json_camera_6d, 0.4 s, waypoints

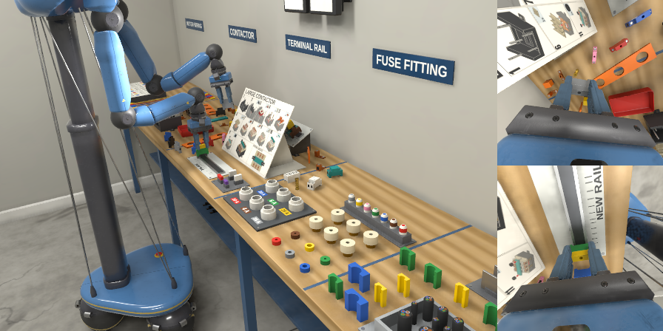R -203 -86 2081, 8 92 39, -90 23 -37, 31. L -105 -303 2209, 22 91 36, -94 10 32, 31. Base. Camera 1623, -8 -92 -38
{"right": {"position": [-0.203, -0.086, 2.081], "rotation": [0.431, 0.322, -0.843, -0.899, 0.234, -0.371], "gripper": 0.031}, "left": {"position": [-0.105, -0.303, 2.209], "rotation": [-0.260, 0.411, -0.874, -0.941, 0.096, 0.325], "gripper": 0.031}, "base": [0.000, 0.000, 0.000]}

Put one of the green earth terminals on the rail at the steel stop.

{"right": {"position": [-0.201, -0.065, 2.090], "rotation": [0.431, 0.322, -0.843, -0.899, 0.235, -0.370], "gripper": 0.000}, "left": {"position": [-0.105, -0.303, 2.209], "rotation": [-0.260, 0.411, -0.874, -0.941, 0.096, 0.325], "gripper": 0.000}, "base": [0.000, 0.000, 0.000]}
